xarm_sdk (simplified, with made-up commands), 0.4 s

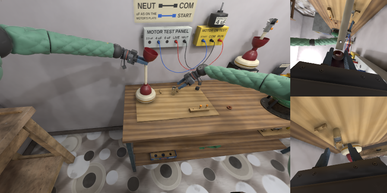R 868 -371 111, 14 65 -74, -98 21 0, 56. L 859 -90 337, -16 -93 -33, 99 -17 -1, 32. Base. Head -6 41. Camera 150 -12 666, 74 -7 -67, -10 -99 0
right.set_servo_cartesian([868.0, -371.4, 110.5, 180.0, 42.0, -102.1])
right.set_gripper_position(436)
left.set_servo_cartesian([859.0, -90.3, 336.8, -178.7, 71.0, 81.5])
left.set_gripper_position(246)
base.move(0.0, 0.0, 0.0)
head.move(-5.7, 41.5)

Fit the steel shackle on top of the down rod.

right.set_servo_cartesian([868.0, -371.5, 110.4, 180.0, 42.0, -102.1])
left.set_servo_cartesian([857.1, -90.6, 324.1, -178.5, 71.5, 81.2])
left.set_gripper_position(11)
head.move(-5.8, 41.5)
